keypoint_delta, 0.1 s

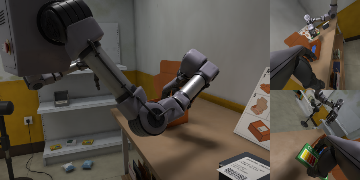R 150 270 903, 11 99 10, -68 0 73, 55, tips 15 11 124, 24 81 126, 5 81 125, -14 81 122, -37 87 110. L -184 235 1232, 15 98 -9, -83 18 54, 73, tips 15 -3 125, 24 -90 126, 5 -91 126, -15 -91 122, -37 -89 109. Base. Camera 387, -1 21 98, 100 5 0

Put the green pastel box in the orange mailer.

R487498554489500508517500493t501521497i499487499m500494499r500497500l500501500 L500500500504499498496500503t500499500i500501500m500501500r500500500l500498500 B500500500
